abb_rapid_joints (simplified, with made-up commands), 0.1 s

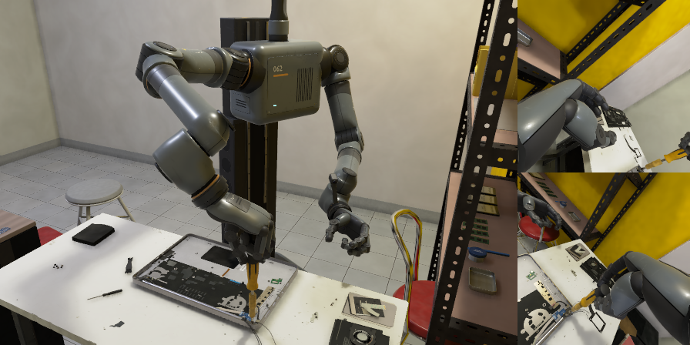R joints 71 88 -85 68 144 -55 -65, 592 -508 172, 3 4 -100, 74 68 5, 7, tips 17 30 123, 25 62 124, 6 45 63, -14 43 56. L joints 23 4 -48 81 132 21 -19, 561 -226 81, 32 -95 -4, -94 -32 9, 40, tips 16 -18 123, 26 -75 124, 6 -75 124, -13 -40 67. Torso joints 607. Camera 1070 -865 582, -73 57 -38, 61 79 1
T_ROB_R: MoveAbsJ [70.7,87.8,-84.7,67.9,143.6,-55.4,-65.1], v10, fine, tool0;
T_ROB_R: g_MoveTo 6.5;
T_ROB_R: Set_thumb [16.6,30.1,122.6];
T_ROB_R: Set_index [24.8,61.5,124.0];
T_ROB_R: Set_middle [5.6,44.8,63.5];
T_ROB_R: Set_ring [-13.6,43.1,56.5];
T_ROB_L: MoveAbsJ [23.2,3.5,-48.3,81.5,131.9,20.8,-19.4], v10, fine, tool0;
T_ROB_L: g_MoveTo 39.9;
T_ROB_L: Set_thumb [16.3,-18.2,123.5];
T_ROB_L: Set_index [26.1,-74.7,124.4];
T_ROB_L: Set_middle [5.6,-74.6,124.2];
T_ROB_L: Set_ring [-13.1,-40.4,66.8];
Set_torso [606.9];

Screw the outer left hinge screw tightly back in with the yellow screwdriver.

T_ROB_R: MoveAbsJ [70.4,87.7,-84.6,67.8,143.7,-55.3,-65.3], v20, fine, tool0;
T_ROB_R: g_MoveTo 0.0;
T_ROB_R: Set_thumb [20.0,45.0,118.4];
T_ROB_R: Set_index [23.9,46.5,118.3];
T_ROB_R: Set_ring [-13.5,43.2,56.5];
T_ROB_L: g_MoveTo 40.3;
T_ROB_L: Set_thumb [16.4,-18.2,123.5];
T_ROB_L: Set_index [25.6,-74.6,124.4];
T_ROB_L: Set_middle [5.6,-74.0,124.1];
T_ROB_L: Set_ring [-13.3,-40.6,66.1];
